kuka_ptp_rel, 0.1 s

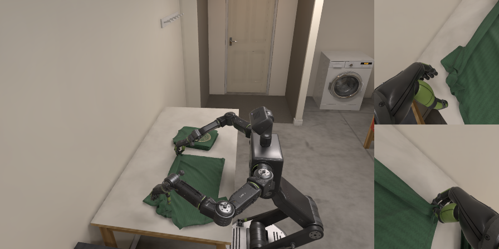R joints 88 55 -101 90 -129 40 -128, 624 -289 29, 20 1 -98, 98 8 20, 0, tips 17 50 120, 27 59 126, 4 56 124, -12 52 122, -28 54 109. L joints 91 57 -80 85 88 -65 3, 580 300 140, -1 1 -100, -90 43 1, 75, tips 15 -2 125, 21 -92 126, 4 -92 125, -13 -93 122, -27 -93 108. Torso joints 316. Base. Camera 184 1284 1201, 20 -85 -49, -98 -19 -6

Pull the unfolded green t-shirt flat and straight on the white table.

L: PTP_REL {A1 -0.03, A2 -1.86, A3 -0.06, A4 -1.67, A5 -0.52, A6 0.09, A7 0.45}
L: GRIP(66.2)
L: SET_thumb({thumb_x 0.0, thumb_y -1.1, thumb_z 0.0})
